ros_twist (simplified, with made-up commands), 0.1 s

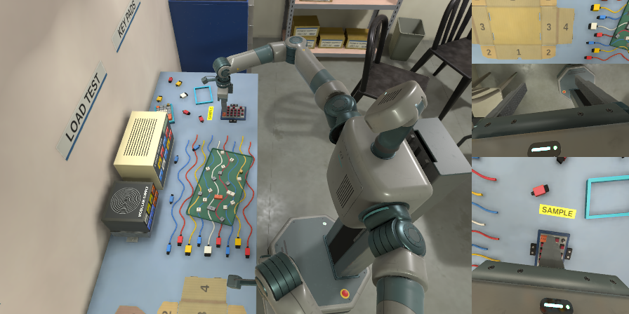R 479 -601 39, 1 -1 -100, -15 -99 1, 0. L 427 339 272, 0 0 -100, 0 -100 0, 128. Base. Camera 512 476 1119, -5 -58 -81, -100 10 -1

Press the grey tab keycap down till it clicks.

right_twist: {linear: {x: 0.007, y: 0.004, z: 0.133}, angular: {x: 0.00, y: 0.00, z: 0.00}}
right_gripper: {position: 0.000}
left_twist: {linear: {x: 0.009, y: -0.008, z: -0.002}, angular: {x: 0.00, y: 0.00, z: 0.00}}
left_gripper: {position: 0.128}
cmd_vel: {linear: {x: 0.000, y: 0.000}, angular: {z: 0.00}}
